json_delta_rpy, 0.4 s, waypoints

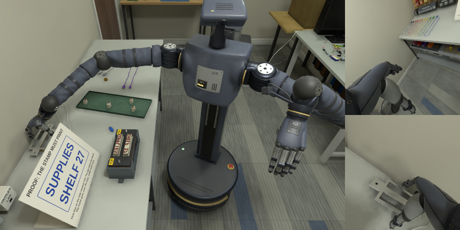R 595 -673 859, 1 0 -100, 42 -91 0, 96, tips 15 -12 123, 23 104 125, 6 106 125, -10 40 66, -22 38 59. L 460 338 1114, 0 0 -100, -100 0 0, 96, tips 15 12 123, 21 -106 124, 4 -106 125, -12 -107 122, -28 -104 102. Base. Camera 998 241 1690, -66 -32 -67, -44 90 0

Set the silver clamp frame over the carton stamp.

{"right": {"position": {"x": 0.1, "y": -0.4, "z": -18.0}, "thumb": {"thumb_x": 0.1, "thumb_y": -0.2, "thumb_z": 0.4}, "index": {"index_x": 0.1, "index_y": 2.2, "index_z": -0.3}, "middle": {"middle_x": -0.1, "middle_y": 0.2, "middle_z": 0.0}, "ring": {"ring_x": 0.0, "ring_y": 0.1, "ring_z": 0.1}, "little": {"little_x": 0.3, "little_y": 0.0, "little_z": 0.0}}, "left": {"position": {"x": 0.1, "y": 0.0, "z": -0.1}}}
